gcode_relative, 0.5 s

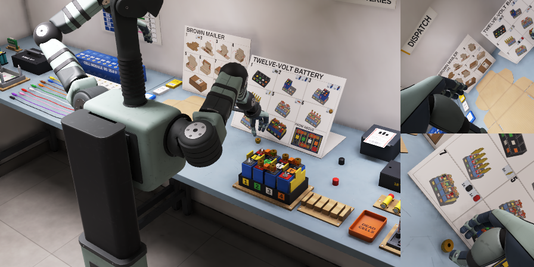R 645 -11 53, 1 0 -100, 100 0 1, 30, tips 12 18 105, 20 61 106, 5 61 106, -9 34 55. L 435 360 400, 0 0 -100, -100 0 0, 81, tips 13 10 103, 18 -89 104, 3 -89 105, -11 -90 102. Base. Camera -854 -1016 1087, 66 57 -50, 63 -78 -6

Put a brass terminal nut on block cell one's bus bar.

T1 G91 G1 X0.4 Y1.9 Z-34.5 A0.0 B0.0 C0.0 S32.1
T1 M100 (thumb) -0.2 -1.1 0.0
T1 M100 (index) 0.0 1.1 0.0
T1 M100 (middle) 0.0 1.2 0.7
T2 G91 G1 X0.4 Y0.2 Z-0.2
